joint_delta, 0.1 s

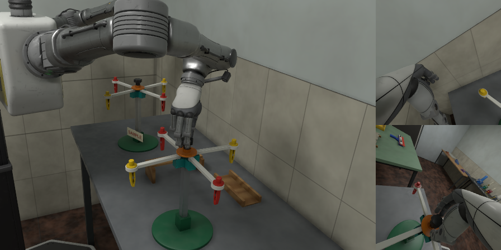R joints 85 107 -97 117 -86 108 -11, 322 -517 311, 0 1 -100, -83 -56 -1, 42, tips 14 21 134, 25 79 135, 7 80 135, -11 43 71. L joints 68 62 -44 119 62 -93 64, 659 230 432, 0 0 -100, -100 0 0, 104, tips 9 10 133, 25 -112 135, 7 -113 135, -11 -113 131. Torso joints 768. Base. Camera -200 -1175 705, 57 72 -39, 80 -60 5

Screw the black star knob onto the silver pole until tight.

R499537533603366473298501t500500500r500500500 L500500500501500500501500 B500500500
